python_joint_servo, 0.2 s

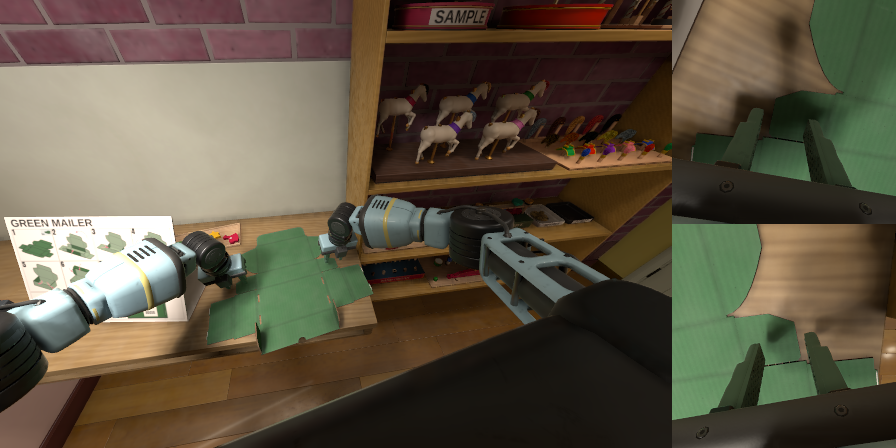R joints 84 25 -94 66 73 -60 45, 593 -167 35, 21 9 -97, 2 -100 -8, 40. L joints 84 22 -94 66 72 -61 49, 591 147 34, 21 -7 -98, 0 -100 7, 40. Torso joints 498. Base. Camera 120 -25 629, 71 -23 -67, -30 -95 0
right.servo_j([1.462, 0.434, -1.648, 1.156, 1.280, -1.047, 0.788])
right.gripper.move(0.040)
left.servo_j([1.461, 0.389, -1.649, 1.146, 1.254, -1.068, 0.854])
left.gripper.move(0.040)
torso.move(0.498)
base.move(0.000, 0.000, 0.000)

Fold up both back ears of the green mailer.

right.servo_j([1.445, 0.428, -1.649, 1.139, 1.272, -1.030, 0.781])
left.servo_j([1.443, 0.378, -1.649, 1.121, 1.249, -1.052, 0.844])
